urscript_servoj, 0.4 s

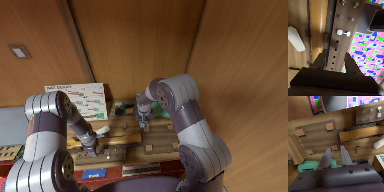R joints -20 26 17 100 0 37 20, 434 -53 201, 0 0 -100, 0 100 0, 30. L joints 11 22 40 107 -3 11 82, 359 247 92, 0 1 -100, -100 0 0, 57. Torso joints 760. Base. Camera 24 -7 840, 71 -8 -70, -10 -99 0
servoj([-0.3508, 0.4542, 0.2962, 1.7377, -0.0067, 0.6485, 0.3555]) # right
rq_move(174) # right
servoj([0.1843, 0.3880, 0.6917, 1.8687, -0.0543, 0.1883, 1.4379]) # left
rq_move(101) # left
set_torso([0.760])
set_base([0.000, 0.000, 0.0000])

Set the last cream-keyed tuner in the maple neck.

servoj([-0.3507, 0.4550, 0.2961, 1.7368, -0.0057, 0.6484, 0.3546]) # right
servoj([-0.0151, 0.3886, 0.7336, 1.9053, -0.0193, 0.1131, 1.6028]) # left
